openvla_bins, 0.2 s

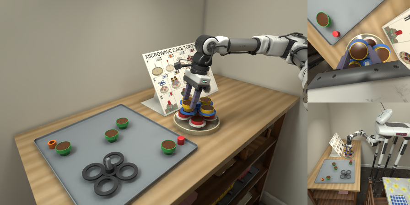R 141 -1 793, -21 90 37, -31 -42 85, 51. Base. Camera 482, -4 -89 -46

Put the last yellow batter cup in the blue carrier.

128 137 133 128 126 129 109 128 128 128
